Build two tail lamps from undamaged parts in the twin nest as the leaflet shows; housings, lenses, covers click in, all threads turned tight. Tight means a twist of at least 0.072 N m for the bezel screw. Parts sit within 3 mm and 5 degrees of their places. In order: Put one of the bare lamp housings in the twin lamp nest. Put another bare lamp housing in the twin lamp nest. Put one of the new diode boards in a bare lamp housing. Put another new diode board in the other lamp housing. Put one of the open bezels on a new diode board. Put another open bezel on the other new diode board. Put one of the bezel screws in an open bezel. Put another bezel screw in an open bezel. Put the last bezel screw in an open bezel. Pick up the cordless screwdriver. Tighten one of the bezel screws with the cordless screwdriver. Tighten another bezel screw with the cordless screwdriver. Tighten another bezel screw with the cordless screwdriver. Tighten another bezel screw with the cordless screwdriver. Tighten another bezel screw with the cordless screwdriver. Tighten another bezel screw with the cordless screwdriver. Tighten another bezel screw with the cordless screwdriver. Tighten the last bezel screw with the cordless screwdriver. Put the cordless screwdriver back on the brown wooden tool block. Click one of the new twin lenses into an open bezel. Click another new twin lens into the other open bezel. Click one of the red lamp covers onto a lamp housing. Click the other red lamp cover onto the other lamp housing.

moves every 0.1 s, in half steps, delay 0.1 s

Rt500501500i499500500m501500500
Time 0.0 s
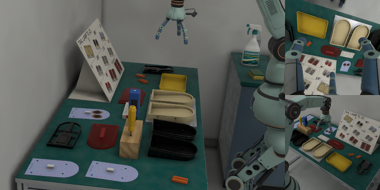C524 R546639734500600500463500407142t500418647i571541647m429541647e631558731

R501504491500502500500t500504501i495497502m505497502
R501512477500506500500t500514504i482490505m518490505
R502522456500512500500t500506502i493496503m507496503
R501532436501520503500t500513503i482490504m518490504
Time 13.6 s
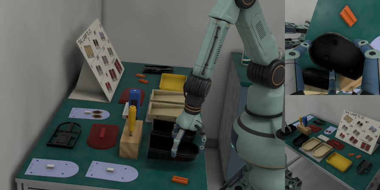C524 R549698589490600501401490509121t500433648i562533647m440533647e588558618

R504474603501500496500
R504482603i436469485m562470486
R504486603502502497500
R505488606502502497500
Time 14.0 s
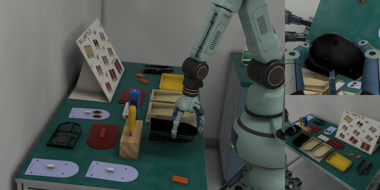C524 R550693611493600500401493509121t500434648i561533647m440533647e594554629

R504488608502502497500
R503488609502500497500i436470485m563471486
R504490608502500497500
R504490608502502497500
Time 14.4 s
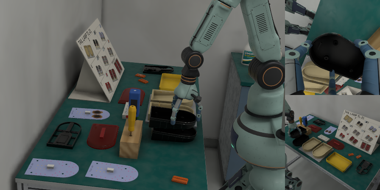C524 R551690633495600499401495509121t500434648i561534647m440534647e598552637

R504490608502502497500
R504490608502500497500t500541496i435469484m564470485
R504492610502500497500
R504500608503500495500
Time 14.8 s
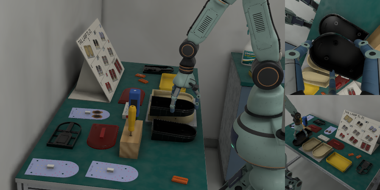C524 R552688656497600499401498510121t500434648i561534647m440534647e598552643

R504508600
R503520583502502497500t500540497m565471485
R501528560
R501528532
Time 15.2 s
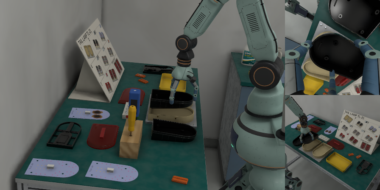C524 R553691676500600499401500511121t500434648i561534647m440534647e593556651

R500522512
R501514503t500539497i434470483m565471484
hold
hold
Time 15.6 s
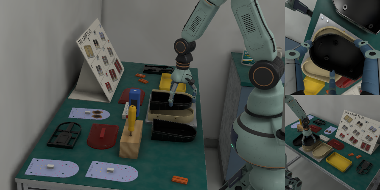C524 R553695679500600499401500511121t500434648i561534647m440534647e590557653

hold
hold
R503502499
R506506499500502500500t500538498i433470483m566471484
R506506499
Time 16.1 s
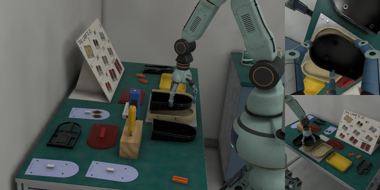C524 R553695678500600500401500511121t500434648i561534647m440534647e590558653

R504504498498502499500
R503502499
hold
Rt500537497i433471483m567472483
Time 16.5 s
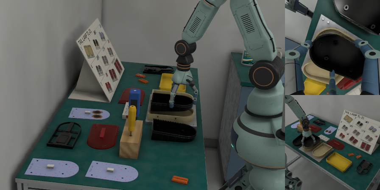C524 R554696678501600499401501512121t500434648i561534647m440534647e589558654

R501500498
hold
Rt500536498i434471484
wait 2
R500506500
R500516500
R500526500
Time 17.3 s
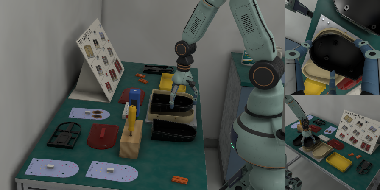C524 R554698678501600499401501512121t500434648i561534647m440534647e588559655

R500534500
R500538500t500535498i433472484m568473483
R500536500
R500528500
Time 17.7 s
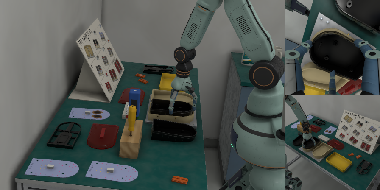C524 R554705678501600499401501512121t500434648i561534647m440534647e582563658

R500524500t500543496i439466486m560466486
hold
hold
hold
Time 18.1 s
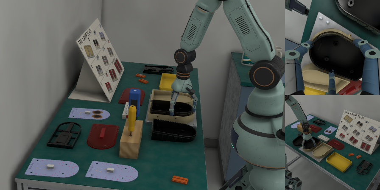C524 R554706678501600499401501512118t500435648i561531647m440531647e582563658

hold
R499512502
R499506502
R499500502
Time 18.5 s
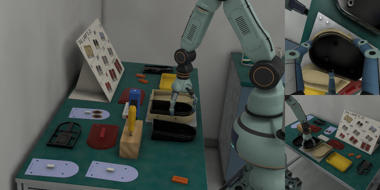C524 R554706678500600499401501513118t500435648i561531647m440531647e582563658

R499494502
R499494502
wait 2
Rt500522501i468484500m532483500
Rt500499500i500500501m500500501
Rt500498500i502501500m498501500
Rt500496500i503502500m497502500
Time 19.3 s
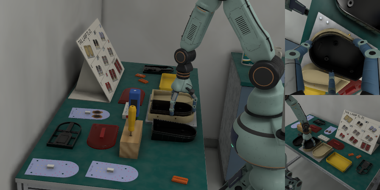C524 R554705678500600499401501512122t500433648i563531648m438532647e583563658

Rt500489499i507506500m492506500
Rt500487498i508509499m492508499
Rt500492498i505507499m497505499
Rt500498499i499502499
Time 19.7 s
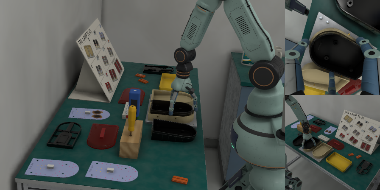C524 R554705678501600499401501512142t500421647i571538647m430538647e583562658

Ri497500500m502500500
hold
R500498500
R500492500
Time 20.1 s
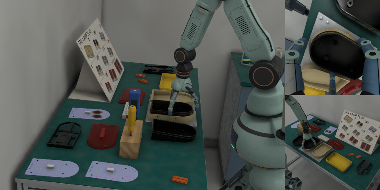C524 R554705678501600499401501512141t500421646i568539647m432539647e583562658

R500482500
R500474500
R500474500
R500482500
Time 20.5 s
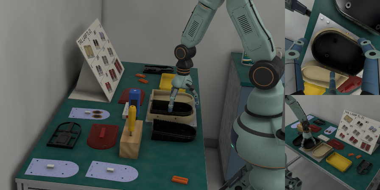C524 R554700678501600499401501512141t500421646i568539647m432539647e587560655

R500490500
R500496500
R500498500
hold
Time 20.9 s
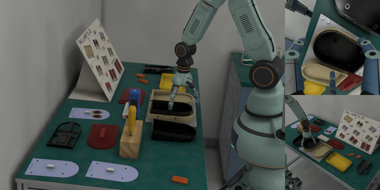C524 R554698678501600499401501512141t500421646i568539647m432539647e588559655

hold
hold
R500500488t500499500i501500500m499501500
R501498472501498503500
R501496448
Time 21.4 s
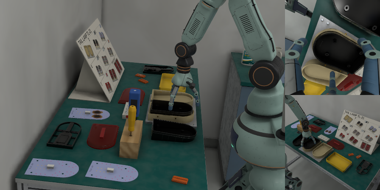C524 R554698675500600499401500512142t500420646i569540647m431540646e588558653

R499496428501498506500
R500496412502496508500
R502498401501494510500
R502502398500496507500
